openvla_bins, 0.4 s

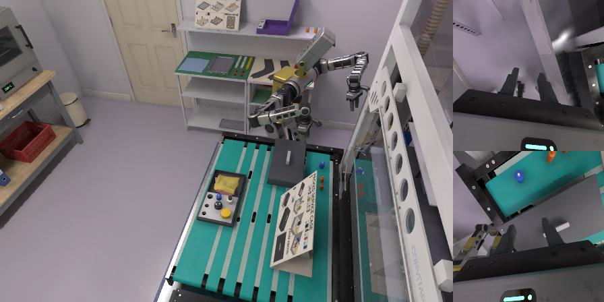R 465 -70 1702, 18 77 61, -50 61 -62, 54. L 837 -284 1897, 24 79 57, -76 52 -40, 40. Base. Camera 1370, -4 -70 -71

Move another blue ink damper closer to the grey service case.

186 148 103 143 116 139 125 128 128 128 128 128 128 92 128 128 128
